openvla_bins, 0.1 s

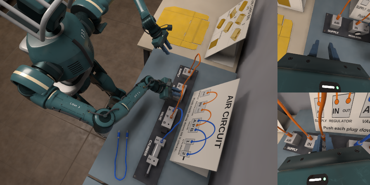R 226 5 990, 88 25 41, -7 91 -42, 13. L 179 -253 1075, 59 56 57, -42 83 -37, 32. Base. Camera 1836, -5 -44 -90

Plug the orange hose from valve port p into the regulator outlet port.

128 129 130 128 128 128 0 128 128 128 128 128 128 73 128 128 128
